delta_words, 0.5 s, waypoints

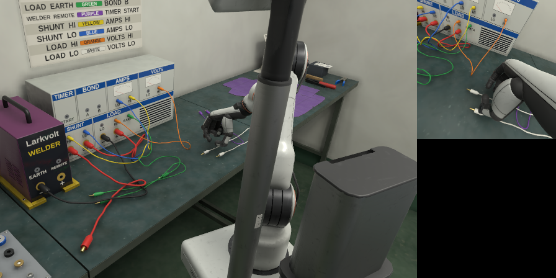R 70 685 1193, -22 95 -22, -71 0 70, 9, tips 25 45 155, 25 88 157, 9 62 105, -14 57 94, -30 55 85. Base. Camera 717, 4 49 87, 100 -8 0

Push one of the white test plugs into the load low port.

R left 10 down 8 near 9 ccw 1 close 1t499499500i500500499m500500500r500500500l501500500 B500500500
